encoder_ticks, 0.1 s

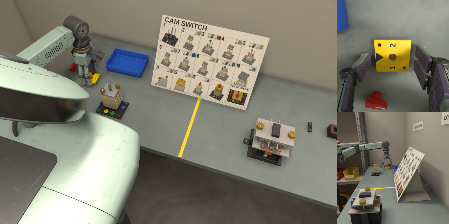R joints -82 97 84 99 82 95 66, 663 269 33, 0 0 -100, -100 -10 0, 72. Torso joints 580. Base. Camera -18 -299 885, 57 17 -80, 32 -95 2
1120,3150,3006,3176,2983,3127,2800,72,580,0,0,2048

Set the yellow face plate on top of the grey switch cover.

1119,3145,3011,3179,2989,3122,2800,72,580,0,0,2048
